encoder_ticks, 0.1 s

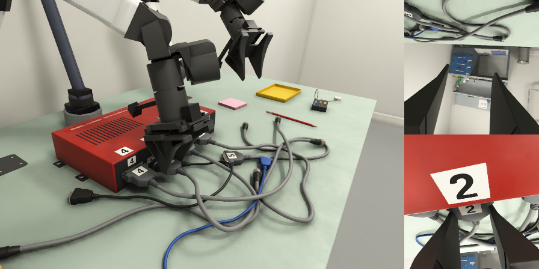R joints 41 23 95 48 104 40, 367 -55 39, 34 -4 -94, 2 100 -3, 40. L joints -10 -26 129 31 64 -24, 362 296 153, 71 -32 -63, 42 91 2, 57. Camera 665 -405 334, -49 75 -44, 82 56 5
2511,2309,3129,2599,3236,2500,40,1929,1752,3516,2405,2774,1770,57

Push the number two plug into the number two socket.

2518,2307,3130,2594,3226,2500,30,1929,1752,3516,2405,2774,1770,56
